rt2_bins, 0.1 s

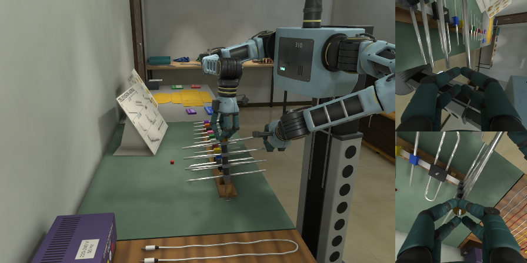R 427 80 214, 8 3 -100, -23 97 1, 0, tips 19 -12 130, 19 1 127, -19 8 130, -19 -8 130. L 277 132 197, -24 -83 -50, -14 -48 87, 0, tips 19 6 131, 19 -7 130, -19 -7 130, -19 7 130. Base. Camera 864 990 579, -33 -88 -33, -93 36 -1

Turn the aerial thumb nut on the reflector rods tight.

0 128 128 128 128 128 124 252 128 128 128 128 128 128 128 128 128 128 128 128 128 128 128 128 128 128 255 128 128 128 128 128 128 128 128 128 128 128 128 128 128 128
